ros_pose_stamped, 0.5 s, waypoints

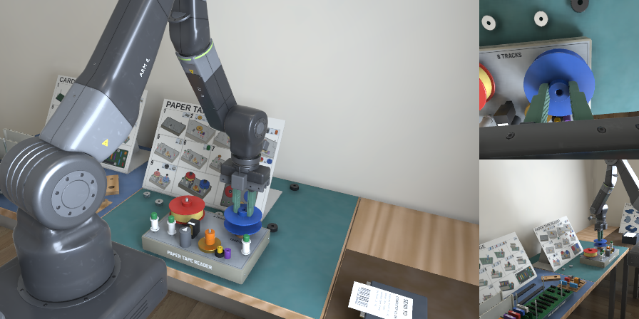R 452 -155 862, 0 0 -100, 0 -100 0, 25. Base. Camera -298 -470 1389, 82 36 -43, 42 -91 4
pose: {position: {x: 0.4524, y: -0.1546, z: 0.8625}, orientation: {x: 1.000, y: -0.002, z: -0.001, w: 0.001}}
gripper: {position: 0.0253}
base: {forward: 0.0000, left: 0.0000, turn_left: 0.000}

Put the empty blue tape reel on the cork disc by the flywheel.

pose: {position: {x: 0.4526, y: -0.1545, z: 0.8497}, orientation: {x: 1.000, y: -0.002, z: -0.001, w: 0.000}}
gripper: {position: 0.0000}
base: {forward: 0.0000, left: 0.0002, turn_left: 0.000}
